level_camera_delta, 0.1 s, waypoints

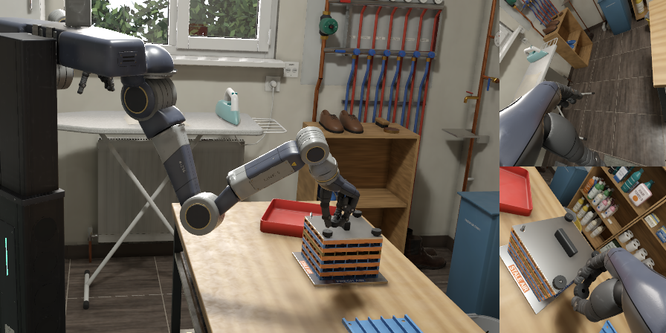R 241 567 1524, -1 100 1, 78 0 63, 18, tips 14 31 124, 23 62 125, 6 65 126, -10 43 56, -22 42 51. L -466 382 2100, 0 100 0, -67 0 -74, 96, tips 15 12 123, 21 -106 124, 4 -106 125, -13 -107 122, -28 -104 102. Base. Camera 746, 2 28 96, 100 -6 0

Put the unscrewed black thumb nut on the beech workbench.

R514552440499556499485t500511497i500498499m500491497r500500500l501499500 L500500500500500500500 B500500500
